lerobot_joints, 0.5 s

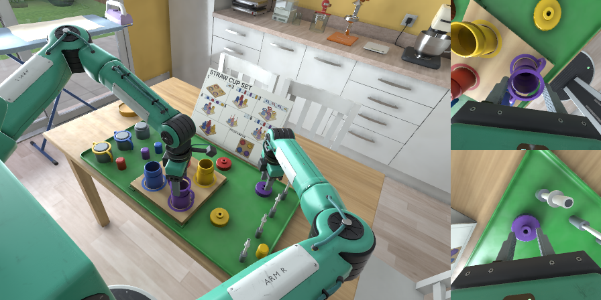R joints 91 25 -101 70 -86 80 -91, 720 -161 57, 0 0 -100, -70 -72 0, 40. L joints 110 22 -110 114 103 -71 25, 471 29 125, 0 -1 -100, -88 -47 1, 67. Torso joints 512. Base. Camera 131 -329 721, 63 39 -67, 60 -80 10
{"right_j1.pos": 91.5, "right_j2.pos": 25.2, "right_j3.pos": -101.1, "right_j4.pos": 70.3, "right_j5.pos": -85.7, "right_j6.pos": 80.4, "right_j7.pos": -91.2, "right_grip.pos": 36, "left_j1.pos": 110.4, "left_j2.pos": 21.9, "left_j3.pos": -110.0, "left_j4.pos": 114.0, "left_j5.pos": 103.0, "left_j6.pos": -71.3, "left_j7.pos": 25.0, "left_grip.pos": 61, "t1.pos": 511.8, "forward.pos": 0.0, "left.pos": 0.0, "turn_left.pos": 0.0}

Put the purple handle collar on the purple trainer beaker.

{"right_j1.pos": 91.4, "right_j2.pos": 25.1, "right_j3.pos": -101.1, "right_j4.pos": 70.2, "right_j5.pos": -85.6, "right_j6.pos": 80.4, "right_j7.pos": -91.3, "right_grip.pos": 36, "left_j1.pos": 110.1, "left_j2.pos": 19.3, "left_j3.pos": -110.5, "left_j4.pos": 111.2, "left_j5.pos": 105.3, "left_j6.pos": -74.6, "left_j7.pos": 24.0, "left_grip.pos": 47, "t1.pos": 511.8, "forward.pos": 0.0, "left.pos": 0.2, "turn_left.pos": 0.0}
